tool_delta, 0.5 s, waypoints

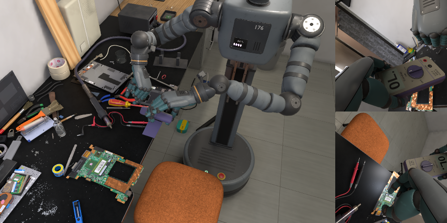R -131 737 741, -59 78 -22, 69 35 -63, 16, tips 15 24 125, 15 66 126, 6 43 74, -10 40 66, -22 39 60. L -21 684 594, -48 83 -29, 86 51 2, 58, tips 19 -12 127, 25 -90 128, 2 -79 130, -13 -77 121, -34 -111 98. Camera 907, 1 74 67, 100 -1 0

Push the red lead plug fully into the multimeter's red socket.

R492483526509517540488t500507499i500494499m500500500r501500500l501500499 L500500500500500500485t500466495i501512500m501509499r500510498l500499499
